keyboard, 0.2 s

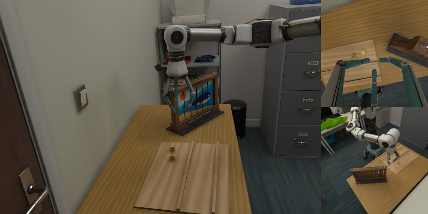R 40 431 993, -1 100 -2, 82 2 57, 34, tips 0 -23 199, 21 12 200, -20 12 199. Base. Camera 595, -3 38 92, 100 8 0

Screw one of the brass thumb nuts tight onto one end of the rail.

> a11 f34 s19 i1 q7
